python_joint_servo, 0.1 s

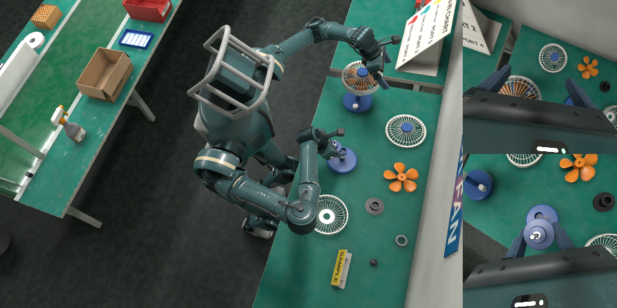R joints 97 17 -101 122 -118 68 72, 373 58 157, 38 33 -87, 65 -76 0, 51. L joints 58 62 -31 114 -116 102 41, 489 348 276, 50 6 -86, 11 -99 0, 110. Torso joints 384. Base. Camera 466 -595 1463, -32 36 -88, 92 34 -20
right.servo_j([1.695, 0.294, -1.757, 2.135, -2.056, 1.180, 1.264])
right.gripper.move(0.051)
left.servo_j([1.010, 1.074, -0.533, 1.993, -2.018, 1.785, 0.720])
left.gripper.move(0.110)
torso.move(0.384)
base.move(0.000, 0.000, 0.000)

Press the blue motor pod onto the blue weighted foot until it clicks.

right.servo_j([1.677, 0.248, -1.757, 2.034, -2.046, 1.155, 1.212])
right.gripper.move(0.039)
left.servo_j([1.009, 1.074, -0.533, 1.994, -2.018, 1.785, 0.720])
